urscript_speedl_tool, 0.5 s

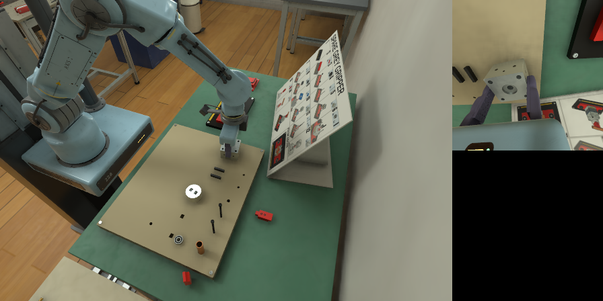R 10 567 515, 0 100 0, 23 0 97, 54. Base. Camera 602, -1 77 64, 100 2 0

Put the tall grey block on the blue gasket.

speedl(in_tool([0.004, 0.014, -0.042, 0.00, 0.00, 0.00]), a=5)
rq_move(99)
set_base([0.000, 0.000, 0.000])
